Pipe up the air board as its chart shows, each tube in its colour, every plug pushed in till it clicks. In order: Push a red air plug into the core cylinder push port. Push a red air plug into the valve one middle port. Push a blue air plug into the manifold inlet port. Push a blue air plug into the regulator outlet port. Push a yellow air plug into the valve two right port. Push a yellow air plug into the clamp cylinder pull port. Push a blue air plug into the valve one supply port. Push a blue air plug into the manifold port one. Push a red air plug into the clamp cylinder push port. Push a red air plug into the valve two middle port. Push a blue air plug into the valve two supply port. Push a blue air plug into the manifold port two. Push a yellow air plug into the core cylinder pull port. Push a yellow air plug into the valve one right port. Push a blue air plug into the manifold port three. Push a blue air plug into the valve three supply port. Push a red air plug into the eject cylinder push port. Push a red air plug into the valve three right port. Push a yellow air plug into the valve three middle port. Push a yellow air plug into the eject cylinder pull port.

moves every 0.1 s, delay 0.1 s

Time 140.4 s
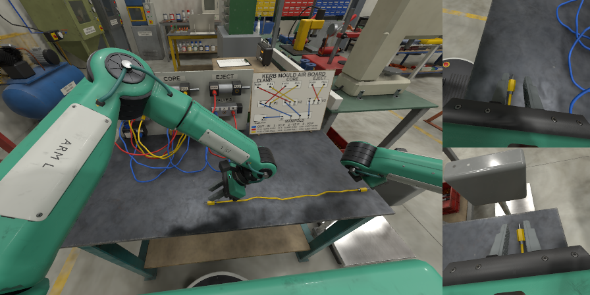C544 R641624336570571508512500401026e659556263 L490624321430571494492500600026e454529322 E494544

hold
hold
R498498499
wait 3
R497512497500501500500 L499514498
R496525495501502500500 L499527497500499500500
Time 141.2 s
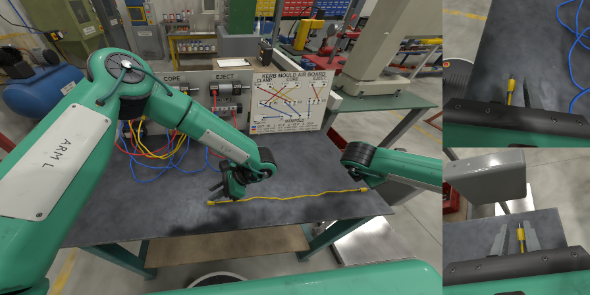C544 R640626335570571507511500401026e659556265 L490626321429571494492500600026e455531323 E494544

R497526497501502500500 L500527498e505525505
R499520498 L500520499e498527506
R498512499500500500500 L499513498e496522505
R499507498 L499508499e500511502
R499503498 L499504499
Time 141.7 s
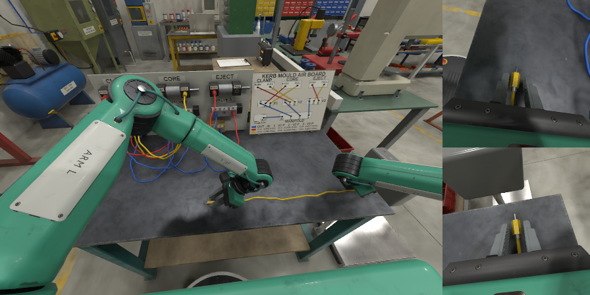C544 R640636334571570507509500400026e658557269 L490637320429571494491500600026e455541325 E494544

hold
hold
R499499499500500500474 L499499499500500500474
hold
hold
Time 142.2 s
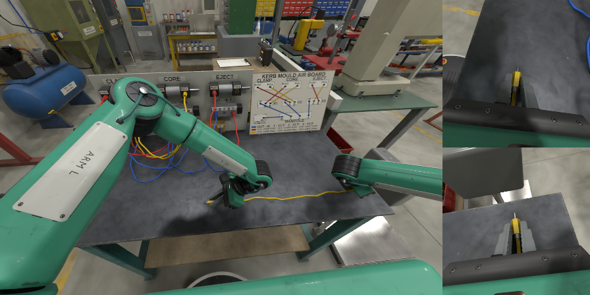C544 R640637335571571507509500400015e657557269 L490638320429570494491500600015e455542325 E494544

R500499499
R500497499 L499497499
R499486500500498500500 L499489500500501500500
R498473501500495500500 L499480501500503500500
R494461504500490500500 L499470502500509500500
R489454508500485500500 L501464506500515500500
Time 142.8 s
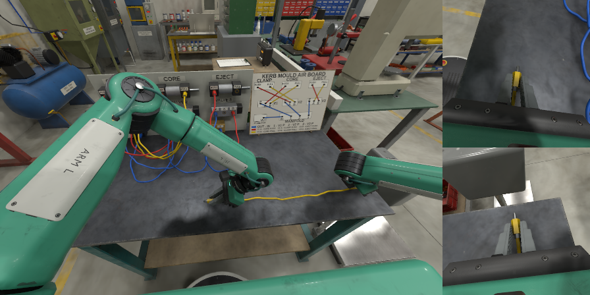C544 R639629335570571510515500401015e659557263 L490632321429571496495500600015e453535324 E494544

R484453512500483499500 L503464512500517500500
R479455516500483499500 L504465518500518500500
R475458519500483500500 L505468524500518500500
R472460521501482500500 L507471527500518501500
R469464522501482500500 L508475529501517501500
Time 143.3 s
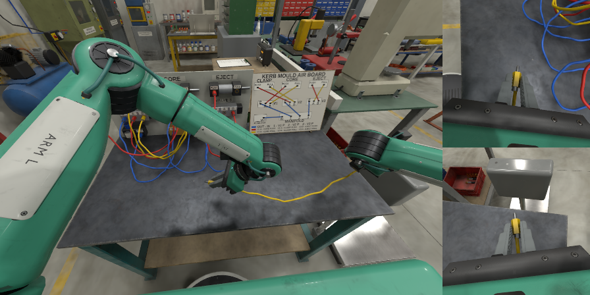C544 R628605344563571532546500411015e659555262 L493613331432571519528501596015e452522320 E494544

R466467523500482500500 L509477532501517500500
R464471525500483499500 L509481534500518500500
R461474526500483500500 L509484535500518500500
R460477526500482500500e490485526 L509486537501518499500
R459479526501482500500e488483526 L509488537501518499500
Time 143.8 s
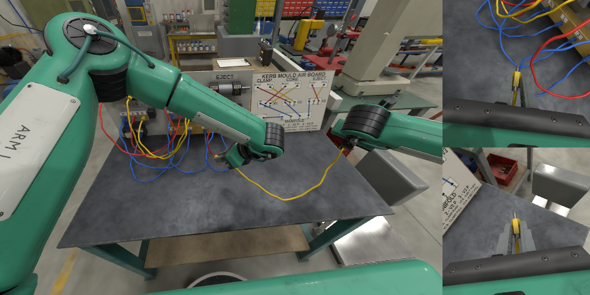C544 R609589358549571551573499431015e655548275 L498603350442570541558501581015e449516318 E494544

R458481526501482500500 L508491537500518500500e495497499
R456483526500482500500 L508494538500518500500e495499500
R455485526500483501500 L507497539501518499500
R455488525500483501500 L506499539501518499500
R454490525501482500500 L505500539500517500500
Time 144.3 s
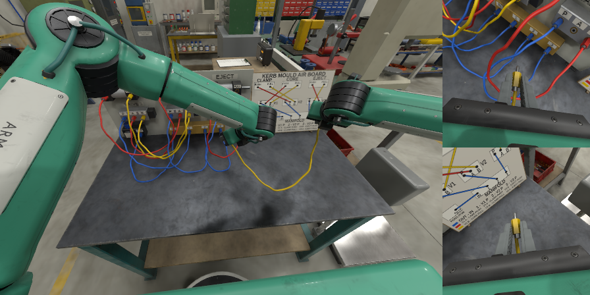C544 R585580373529571564591500459015e647540290 L503599372459571558582501557015e445516319 E494544

R454491524501482500500 L504502538500517500500
R454492524500482500500 L503503538500518499500
R453493524500482500500 L501503538500518499500
R454494523500483500500 L500504536500517499500
R458495521500484501500e481495521 L499504533501516499500
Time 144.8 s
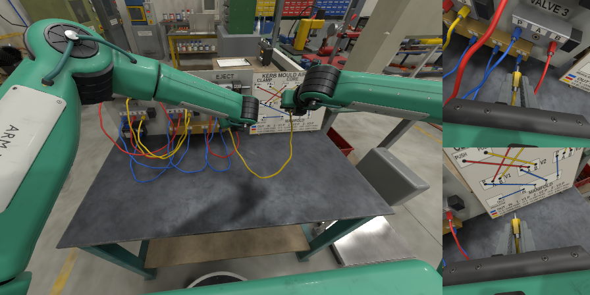C544 R560576387507571570600499492015e636536304 L505601393480571567596502527015e439521321 E494544

R466496516500487501500e483495517 L499504526501513499500
R475497511501490500500e488497512 L499503518500510500500
R487498505 L499501509500505500500
R496498501
hold
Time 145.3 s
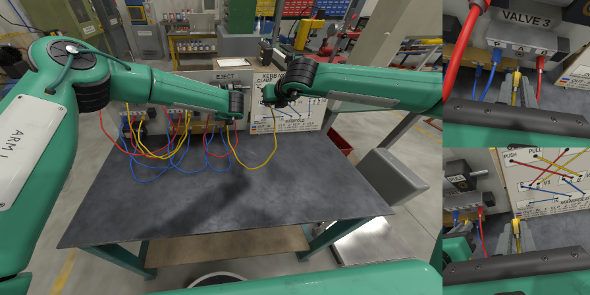C544 R547575394494570571600499510015e631534309 L505602404493571570600501509015e435525322 E494544

hold
hold
hold
hold
L499499499
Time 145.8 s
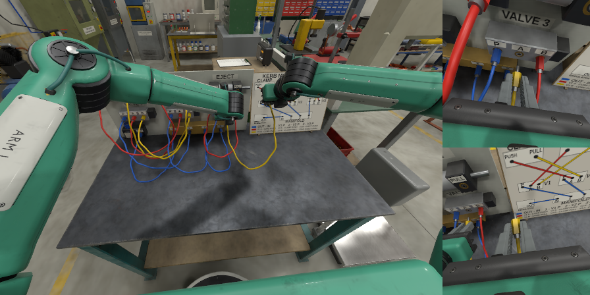C544 R547575394494570571600499510015e631534309 L505603404493571570600501509015e435525322 E494544

hold
hold
hold
L498498507
L497497514
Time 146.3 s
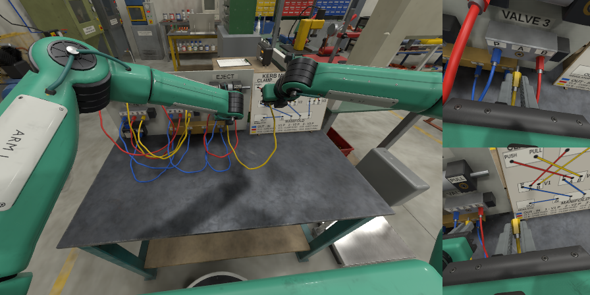C544 R547575394494570571600499510015e631534309 L505603405492571570600501509015e436525322 E494544

L498497513
L498498509500501499500
L498498506
L498498506
L498499508
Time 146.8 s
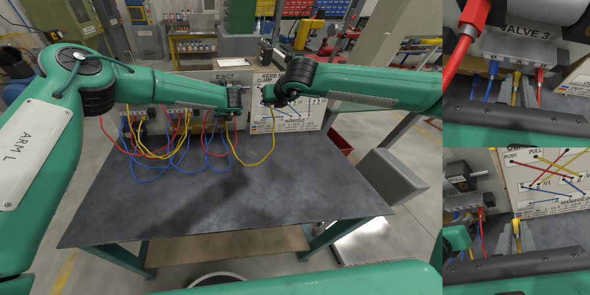C544 R547575394494570571600499510015e631534309 L504602411493571570600500509015e436528323 E494544

L498498511
L498498511
L498498512
hold
hold
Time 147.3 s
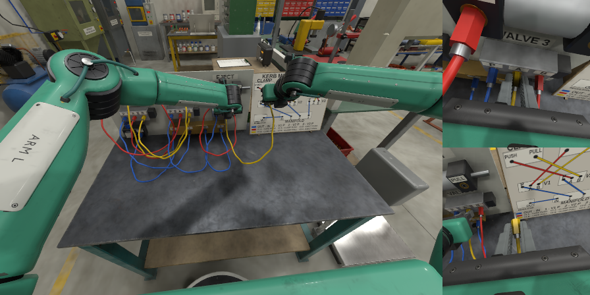C544 R547574394494570571600499510015e631534310 L504602415493572569600501509015e438530324 E494544

L499498502
L499498498
L499498497
L499498497
hold
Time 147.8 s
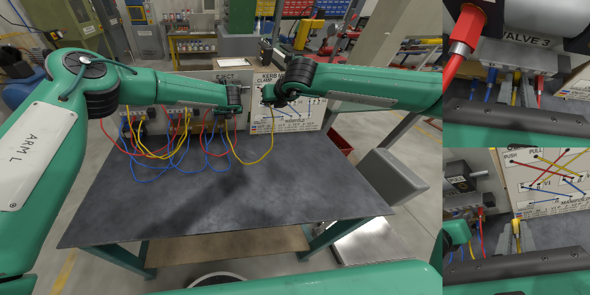C544 R547575394494570571600499510015e631534309 L504602414493571570600501509015e437529323 E494544

hold
hold
hold
L499498497500500500511
hold
hold
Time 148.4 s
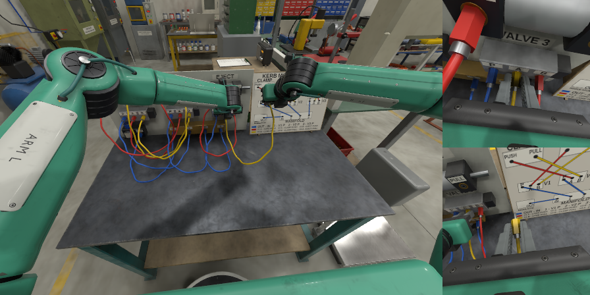C544 R547575394494570571600499510015e631534309 L504602413493571570600501509026e437529323 E494544

hold
R498499499 L499498497
R493499501 L500492485
R487499504 L502485472
R482498506 L501482461e492475491
